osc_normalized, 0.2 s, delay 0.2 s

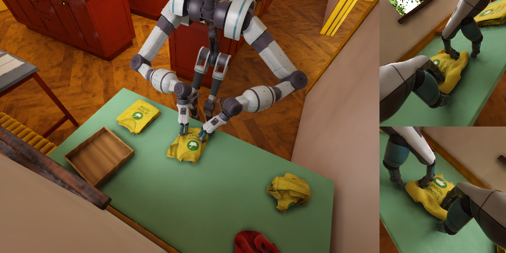R 641 148 24, 8 5 -100, 90 42 10, 45, tips 21 25 153, 30 90 154, 6 91 154. L 621 293 26, 9 -4 -100, -90 43 -10, 46, tips 22 -25 153, 30 -91 154, 6 -91 154. Base. Camera 1206 466 974, -51 -26 -82, -48 88 2

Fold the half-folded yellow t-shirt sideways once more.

[0.006, 0.005, -0.001, 0.000, 0.000, 0.000, 0.36, -0.001, 0.032, 0.000, 0.000, -0.043, -0.008, 0.001, -0.036, -0.003, 0.006, -0.005, 0.001, 0.000, 0.000, 0.000, 0.35, 0.000, -0.029, -0.001, 0.000, 0.031, -0.008, 0.003, 0.030, 0.003, 0.000, 0.000, 0.000]
